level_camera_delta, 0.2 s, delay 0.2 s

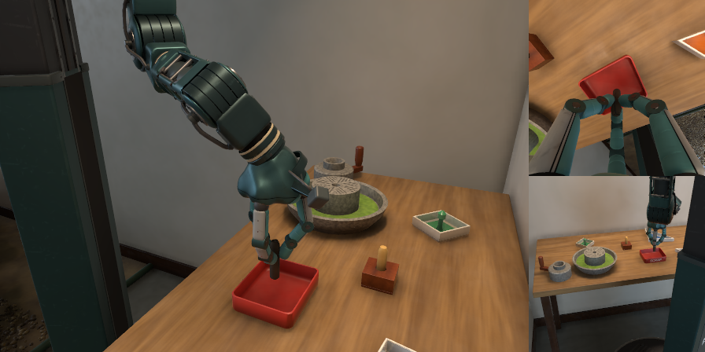R 10 310 485, 1 100 0, -100 1 -9, 8, tips 0 -13 152, 10 6 151, -10 6 151. Base. Camera 399, -1 37 93, 100 1 0

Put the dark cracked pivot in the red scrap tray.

R500531500500500500528t500532477i465479467m535478466 B500500500
